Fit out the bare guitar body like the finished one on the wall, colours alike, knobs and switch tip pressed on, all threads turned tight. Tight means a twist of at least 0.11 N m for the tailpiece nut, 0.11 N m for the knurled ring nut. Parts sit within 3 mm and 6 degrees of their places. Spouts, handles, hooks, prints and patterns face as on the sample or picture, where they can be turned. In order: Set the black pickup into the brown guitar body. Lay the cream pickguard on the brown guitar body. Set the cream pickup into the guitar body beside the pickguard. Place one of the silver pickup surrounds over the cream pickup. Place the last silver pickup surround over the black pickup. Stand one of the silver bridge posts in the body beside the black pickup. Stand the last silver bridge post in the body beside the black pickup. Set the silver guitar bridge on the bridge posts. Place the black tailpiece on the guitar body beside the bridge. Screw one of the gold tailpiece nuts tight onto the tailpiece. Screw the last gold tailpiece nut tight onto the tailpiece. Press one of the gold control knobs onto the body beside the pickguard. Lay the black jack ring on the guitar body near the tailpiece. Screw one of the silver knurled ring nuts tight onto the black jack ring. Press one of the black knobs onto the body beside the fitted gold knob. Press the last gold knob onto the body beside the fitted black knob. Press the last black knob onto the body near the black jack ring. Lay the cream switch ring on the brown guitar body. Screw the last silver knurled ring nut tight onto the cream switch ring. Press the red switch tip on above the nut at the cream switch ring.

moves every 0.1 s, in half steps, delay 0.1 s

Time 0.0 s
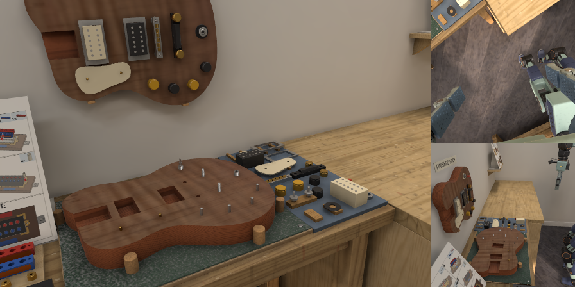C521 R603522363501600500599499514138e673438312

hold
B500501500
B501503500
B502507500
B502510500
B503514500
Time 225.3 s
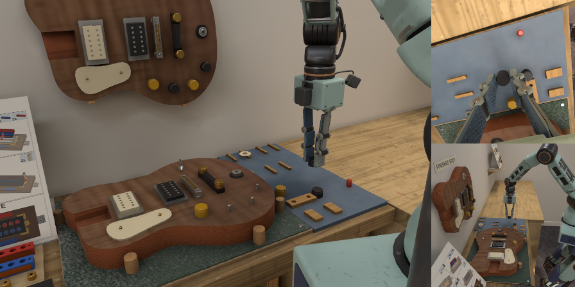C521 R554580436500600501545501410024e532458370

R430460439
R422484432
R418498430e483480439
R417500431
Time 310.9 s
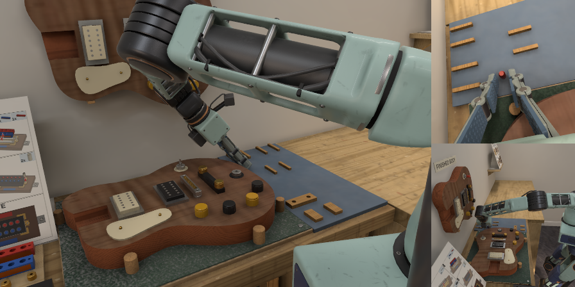C521 R514595463555579528546500411021e486508362

R500484500
R500484500
R500486500498500504500
R501486502496500508500
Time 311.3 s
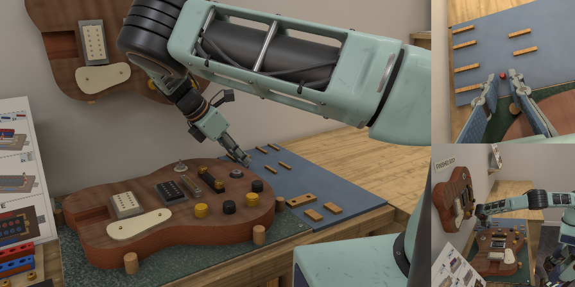C521 R514592462555579528546500411021e486506361

R504482499491500516500
R506480498489500522500
R507480500486502526500
R504482502484502530500
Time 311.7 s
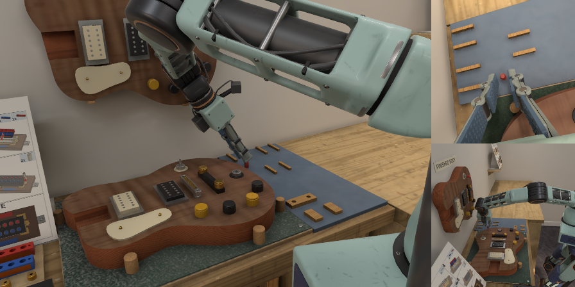C521 R514589462546586524546500411021e490497364

R505486504484500530500
R509490503484500530500
R511496505484500530500
R513500508484500530500
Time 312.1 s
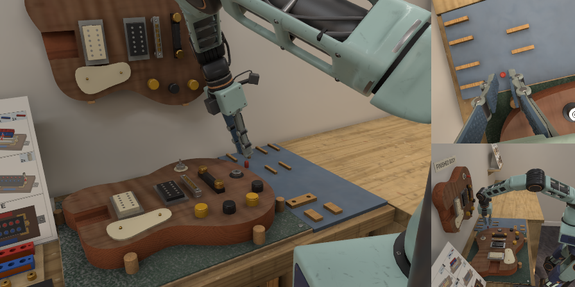C521 R516586463526596513545500411021e502487372

R510508508486500529500
R503512505488502525500
R499516503492502517500
R498516501495500511500
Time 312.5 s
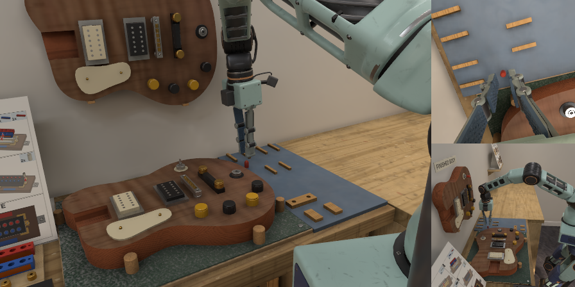C521 R518587464505600502545499411021e514483382

hold
hold
hold
R500516500
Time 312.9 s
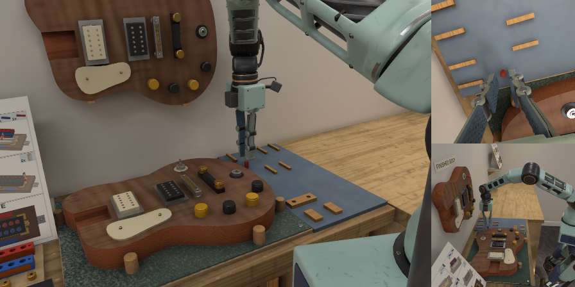C521 R517589464500600500545500411021e516484384

R501530502
R503532501
R502522499
R500512500
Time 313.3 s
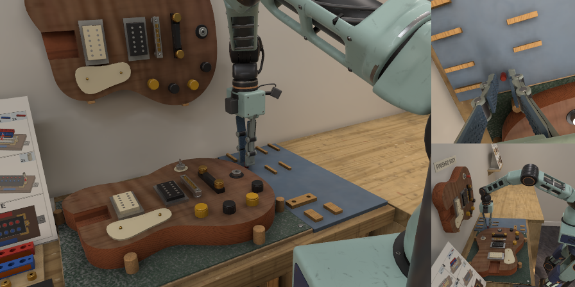C521 R518594465500600500545499411021e516486385

hold
R500500500
R499500498500500500486
Re493504497
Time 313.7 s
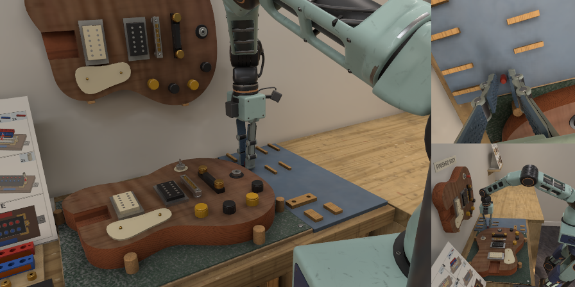C521 R518596464501600500545500411021e516487386

hold
hold
hold
hold
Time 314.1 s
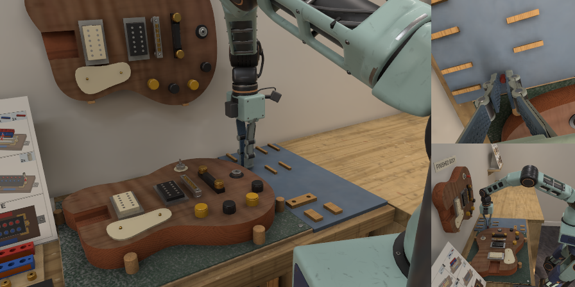C521 R517596464500600500545500411011e515487385

hold
hold
R500486500
R500470500
R503444498
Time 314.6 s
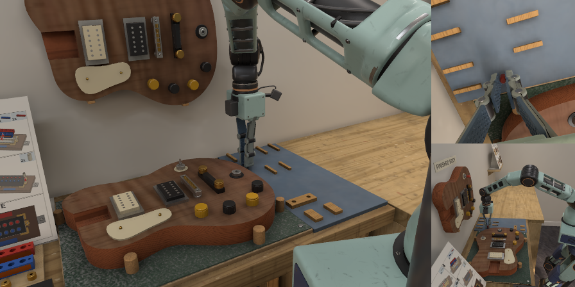C521 R518594464501600500545500411011e515487385

R503422493
R490410485
R473414477
R446442467
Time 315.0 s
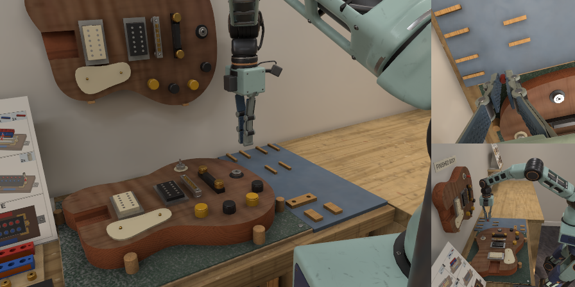C521 R516576462500600500545500411011e517478380

R424470460e468486459
R414490455
R412498456
R425500461
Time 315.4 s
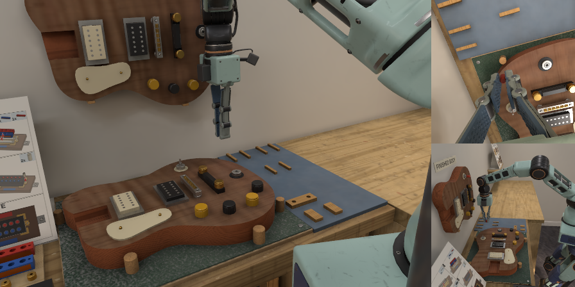C521 R500570453501600500545500411011e511474371

R442500472
R452502475
R458502478
R459504479
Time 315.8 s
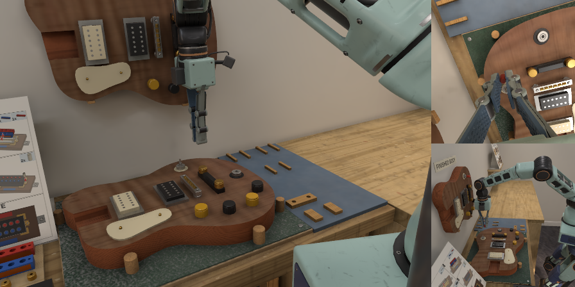C521 R487570447501600500545500411011e506474366

R458504480
R459508486
R464510493
R474514498
